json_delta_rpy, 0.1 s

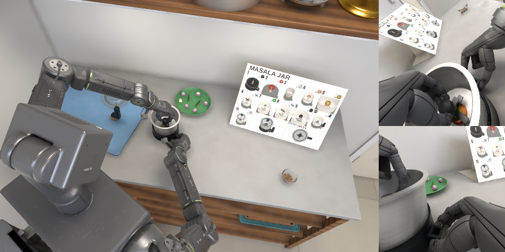R 524 131 24, 18 68 -71, 97 -25 0, 16, tips 12 23 104, 20 52 106, 6 52 105, -8 36 47, -18 35 43. L 538 207 85, -2 1 -100, -78 63 2, 17, tips 10 -25 104, 21 -54 105, 5 -55 105, -9 -36 47, -18 -35 43. Base. Camera 43 -269 1082, 45 31 -83, 62 -78 5

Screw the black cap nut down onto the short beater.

{"right": {"grip": 0.02}, "left": {"rotation": {"roll": 0.1, "pitch": 0.0, "yaw": -9.1}, "grip": 0.02}}
